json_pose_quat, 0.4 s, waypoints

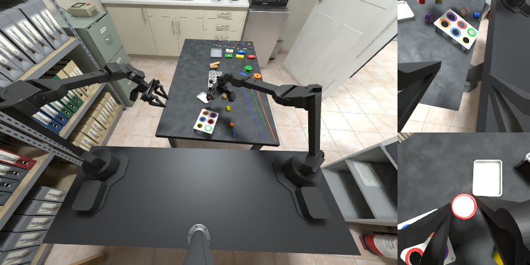R 504 -46 111, 26 43 -86, 89 -46 4, 36. L 350 189 207, -13 -65 -75, -98 0 17, 66. Camera -138 2 692, 54 2 -84, 3 -100 0
{"right": {"position": [0.504, -0.046, 0.111], "rotation": [0.118, -0.823, -0.505, -0.232], "gripper": 0.036}, "left": {"position": [0.350, 0.189, 0.207], "rotation": [0.302, 0.682, -0.639, 0.186], "gripper": 0.066}}

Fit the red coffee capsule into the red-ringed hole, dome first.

{"right": {"position": [0.377, -0.062, 0.111], "rotation": [0.136, -0.785, -0.561, -0.224], "gripper": 0.033}}
